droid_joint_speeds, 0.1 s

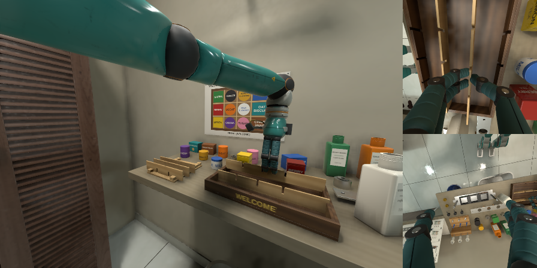R joints 137 70 -92 67 118 -115 -60, 476 -305 427, 0 1 -100, 0 100 1, 126, tips 0 -75 146, 12 74 147, -12 74 147. L joints 101 34 -89 47 -73 86 36, 602 148 62, -11 0 -99, 99 7 -11, 0, tips 0 8 144, 12 -7 146, -12 -7 146. Torso joints 468. Base. Head 40 8. Camera 178 60 218, 76 64 -14, 64 -77 0

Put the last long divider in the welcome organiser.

[0.00, 0.00, 0.00, 0.00, 0.00, 0.00, 0.00, 0.00, 0.000, 0.000, 0.000, 0.000, 0.000, 0.000, 0.000, 0.000, 0.000, -0.04, -0.02, -0.01, -0.02, -0.01, -0.04, -0.01, 1.00, 0.000, 0.000, 0.000, 0.000, 0.000, 0.000, 0.000, 0.000, 0.000, 0.000, 0.000, 0.000, 0.00, 0.00, 0.00]
